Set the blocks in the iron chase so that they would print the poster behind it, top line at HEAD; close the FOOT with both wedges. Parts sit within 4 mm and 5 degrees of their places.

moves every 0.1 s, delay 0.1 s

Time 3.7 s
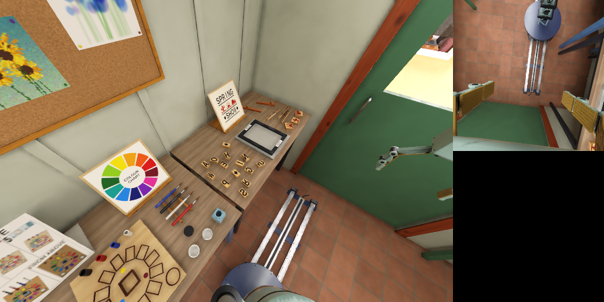C552 R667634318500600500422500562176e608463264 E540552

hold
B501500501
B503500505
B506500510
B509500516
B512500521
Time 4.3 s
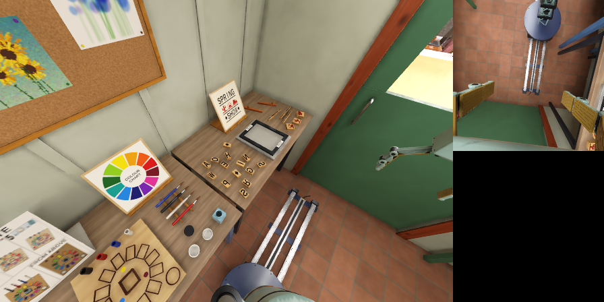C552 R667634318500600500422500562176e608463265 E540552

B515500526
B518499530
B522499535
B526499539
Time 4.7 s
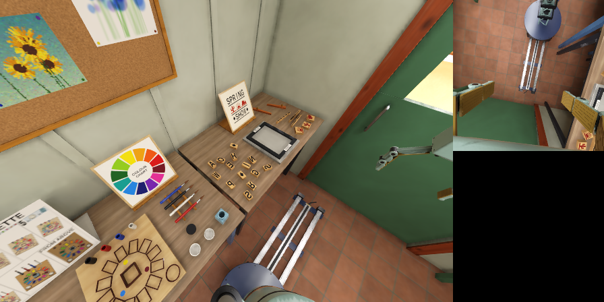C552 R667634318500600500422500562176e608463264 E540552

B529496544
B533495549
B537494552
B540491556
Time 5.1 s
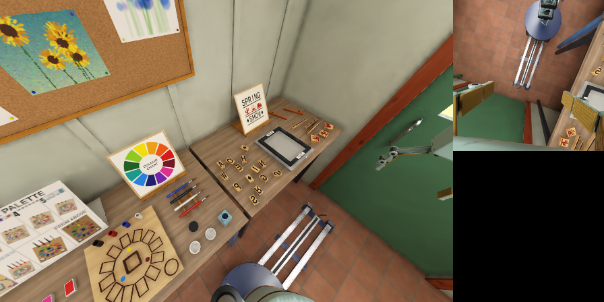C552 R666634318500600500422500562176e608463264 E540552

B544489559
B547486562
B551482566
B553478569
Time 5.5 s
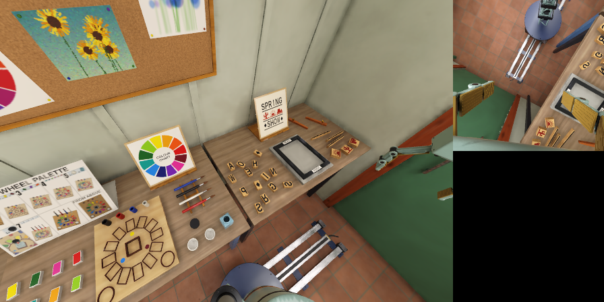C552 R667634318501600500422501562176e608463263 E540552

B555474571
B556470573
B557465575
B557460576
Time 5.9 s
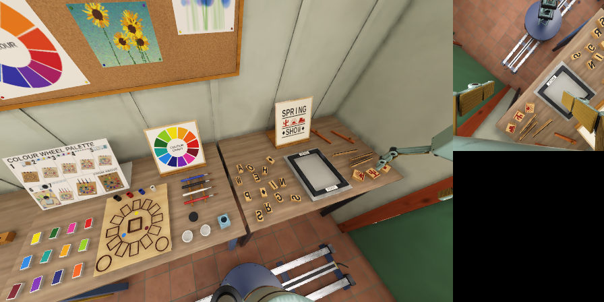C552 R667634318501600499422501562176e608463264 E540552

B556456578
B555452579
B552448579
B550444580
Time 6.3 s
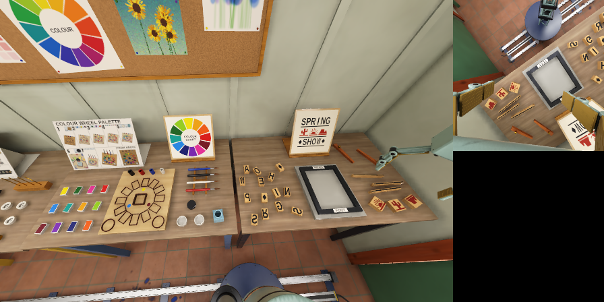C552 R667634318500600499422501562176e608463264 E540552

B545441579
B541439579
B538439578
B533438576
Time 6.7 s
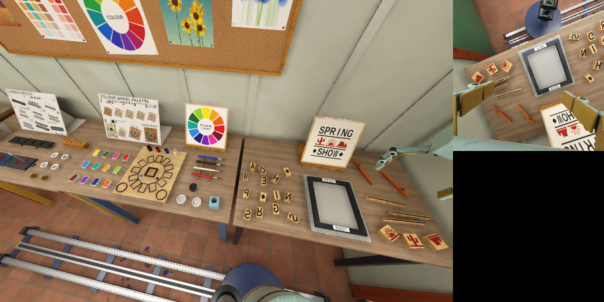C552 R667634318500600499422501562176e608463265 E540552

B527438576
B523439574
B519442572
B514444569
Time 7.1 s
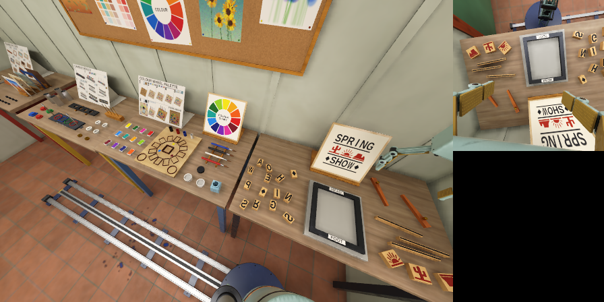C552 R667634318500600499422501562176e608463264 E540552

B510447566
B507450564
B504454561
B502458557
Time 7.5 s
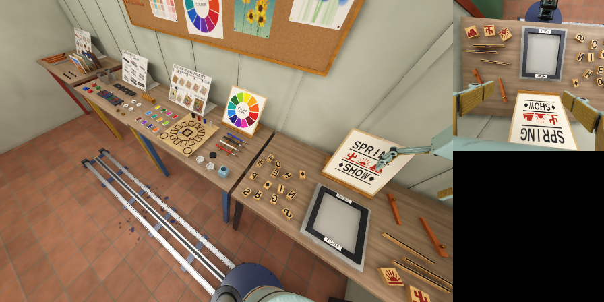C552 R666635318500600499422501562176e608463264 E540552

B500462554
B498466549
B497470545
B497473541
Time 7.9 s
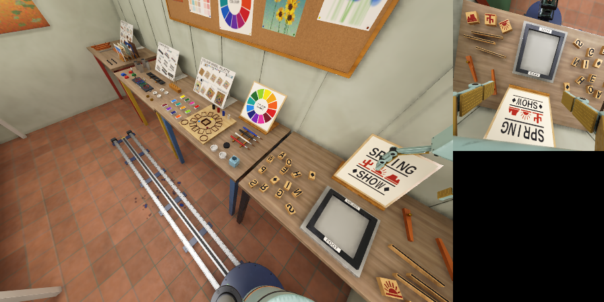C552 R667634318500600499422501562176e608463264 E540552

B497477536
B496481531
B496485526
B498488522
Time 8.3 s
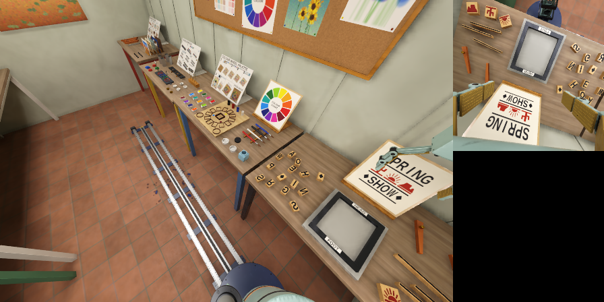C552 R666634318500600499422501562176e608463264 E540552

B498491517
B498494512
B499496507
hold
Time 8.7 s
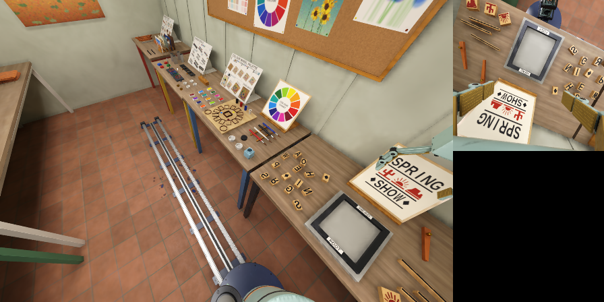C552 R667634318500600500422500562176e609463264 E540552

hold
hold
hold
hold
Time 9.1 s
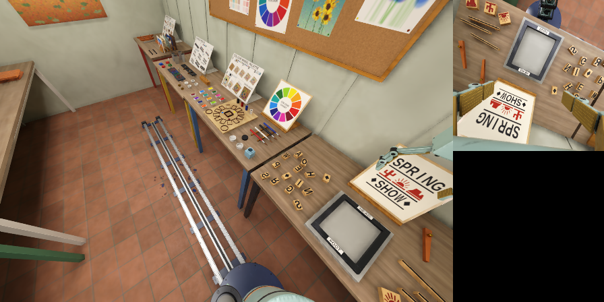C552 R667634318500600500422500562176e608463264 E540552

hold
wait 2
Re497503498
hold
R500499500e495505496
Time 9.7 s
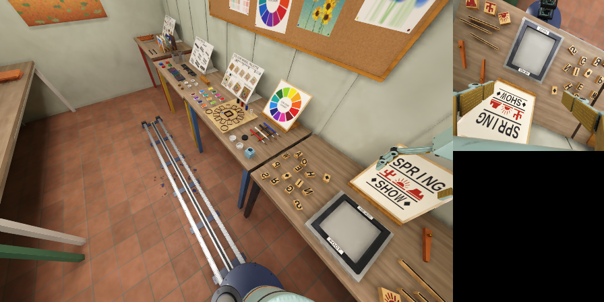C552 R667634318500600500422500562176e608462263 E540552

Re494506495
Re494508495
R500500500e494508495
Re493509494
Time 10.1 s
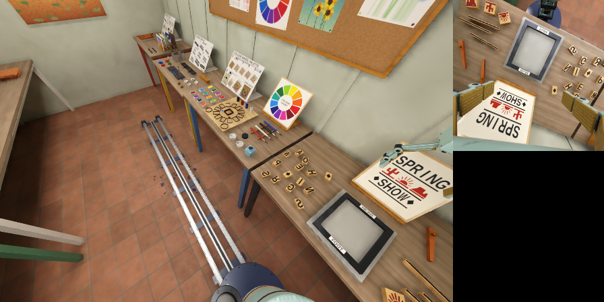C552 R667629318500600500422500562176e606461261 E540552

Re493510493
Re492511493
Re492513493
R500500500e492514493
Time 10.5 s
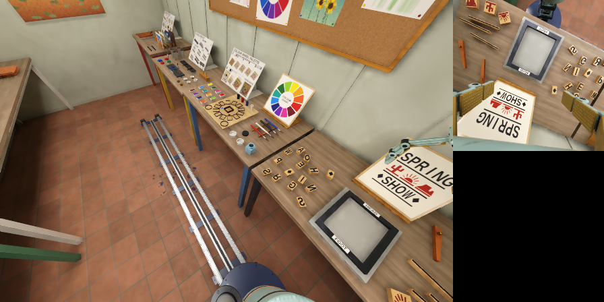C552 R667622318500600500422500562176e603458258 E540552

Re492514492
Re492515493
Re492515493
Re492515493
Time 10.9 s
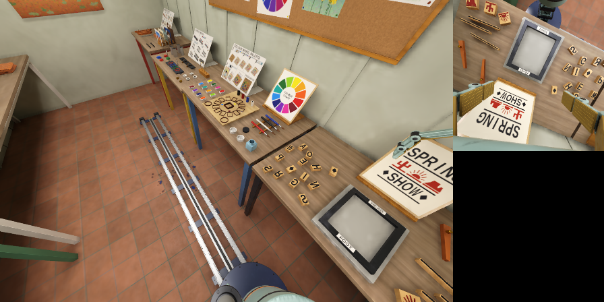C552 R667614318500600500422500562176e599456255 E540552

Re492516493
Re492517493
Re493517494
Re493516494
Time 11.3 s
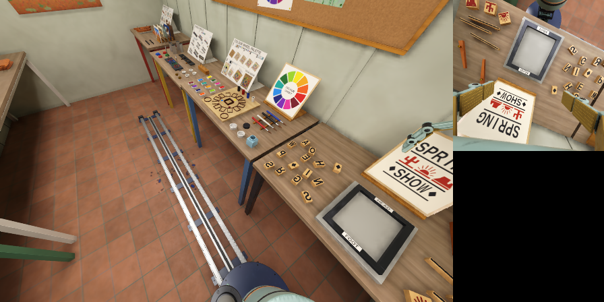C552 R667603318500600500422500562176e594454250 E540552

Re493516494
Re494517495
Re494517495
Re494517495
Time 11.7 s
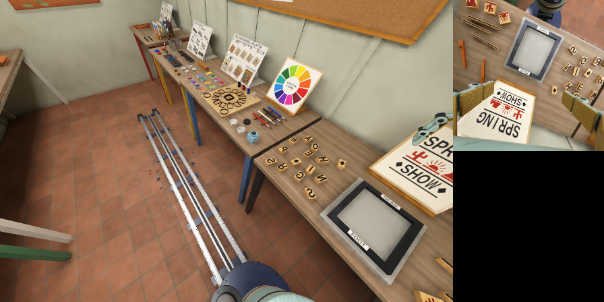C552 R667595318500600500422500562176e592451248 E540552

Re494517495
Re495517495
R500501500e495518496
Re495518496
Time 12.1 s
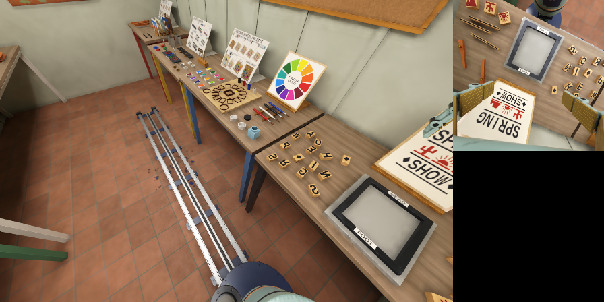C552 R667585318500600500422500562176e588451245 E540552

Re495518496
Re496516497
R500501500e497513498
Re498510499
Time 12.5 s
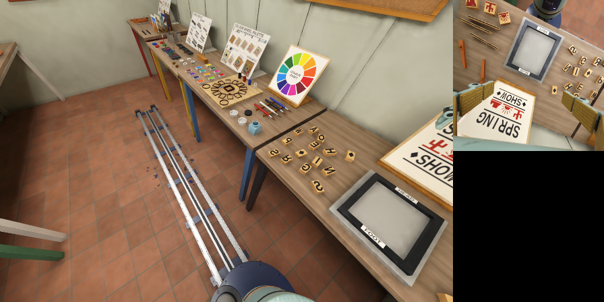C552 R666578318500600500422500562176e586449243 E540552

Re499509499
hold
Re499506499
R500501500
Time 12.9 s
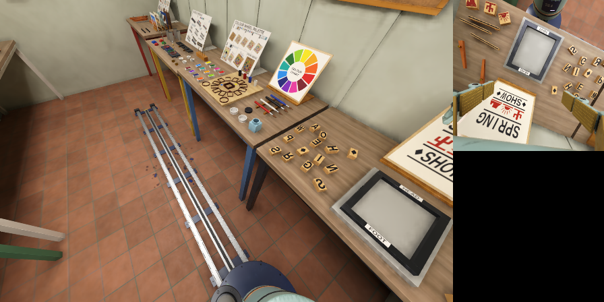C552 R667574318500600500422500562176e586448242 E540552

hold
hold
hold
E499500
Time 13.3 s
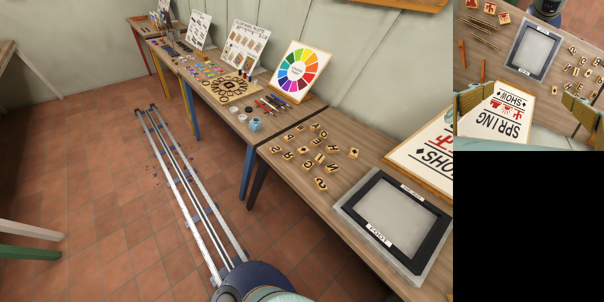C552 R667573318500600500422500562176e585448242 E540552

E486498
E461495
E428491
E396487
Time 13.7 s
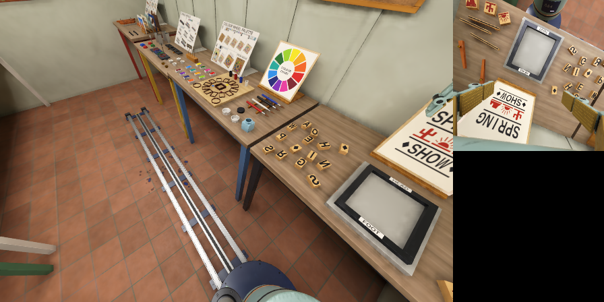C552 R658573333500600500416500555176e584448250 E534551

E371484
E356482
E353481
E361482
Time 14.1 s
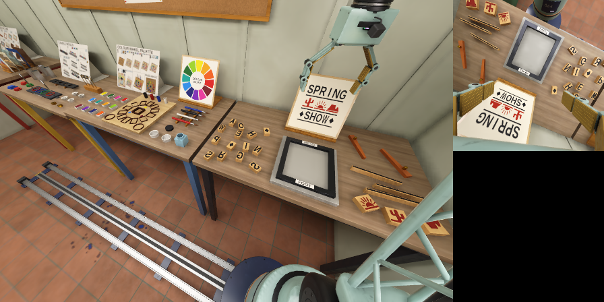C548 R579575401500600500400500503176e560450291 E503547

E380485
E409489
E445493
hold
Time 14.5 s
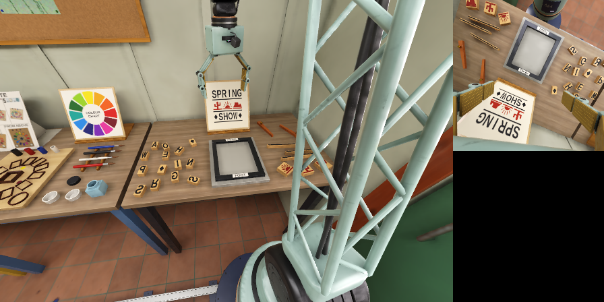C544 R486576418500600500411500454176e522451313 E474543

hold
hold
hold
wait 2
R494504491500495500460
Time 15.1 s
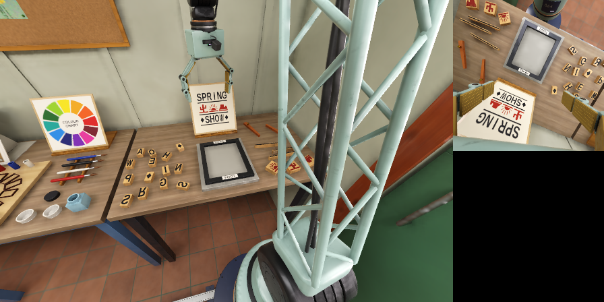C544 R476577417500600500414500449176e517451314 E471543

R486508481500489500460
R478512471500485500460
R473516465500483500460
R471518462500483500460
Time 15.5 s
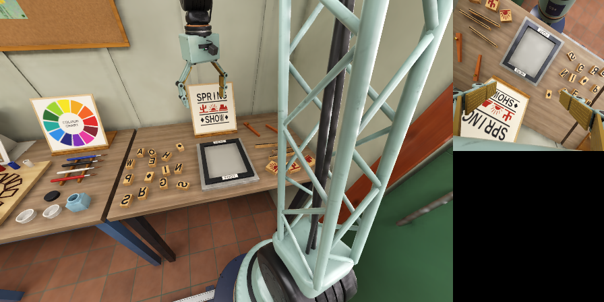C544 R469581407500600500424500435153e515450308 E471543

R471518461500483501460
R471518462499483501460
R471518462499483501460
R471520463498482502460
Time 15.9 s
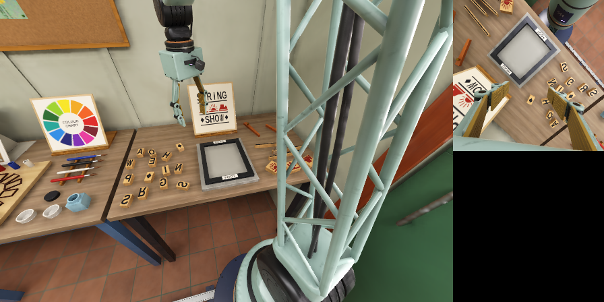C544 R458588392501600501441502419103e513449303 E471543

R472521462498482502473
R472522463498483502500
R472523463498483501500
R473524464499482501500
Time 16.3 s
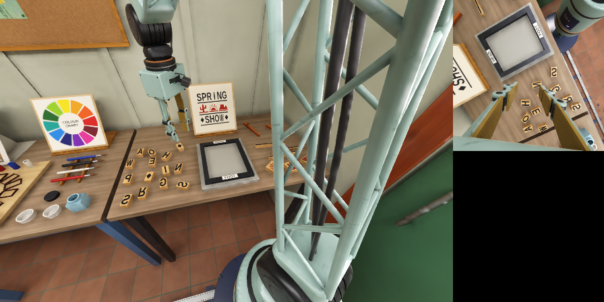C544 R445597376501600501465502406061e509449299 E471543

R473526465498482502500
R474528465498483502500
R475531468498483502500
R478533471498482502500
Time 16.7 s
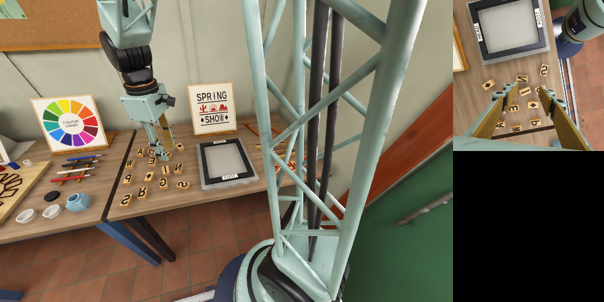C544 R434609360502600501492502400061e501450297 E471543

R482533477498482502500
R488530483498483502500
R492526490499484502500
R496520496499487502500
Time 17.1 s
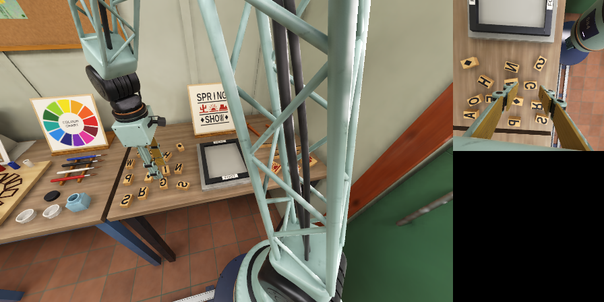C544 R426623349502600501519501402061e491453300 E471543

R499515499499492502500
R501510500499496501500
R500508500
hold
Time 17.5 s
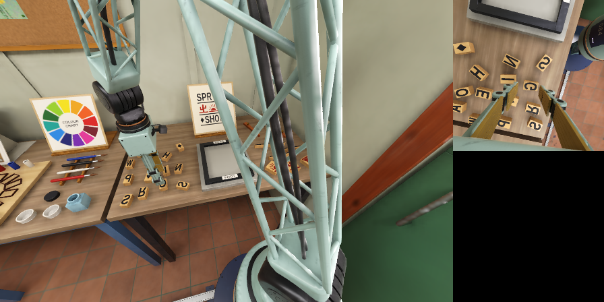C544 R425630348500600500533500405061e486455303 E471543

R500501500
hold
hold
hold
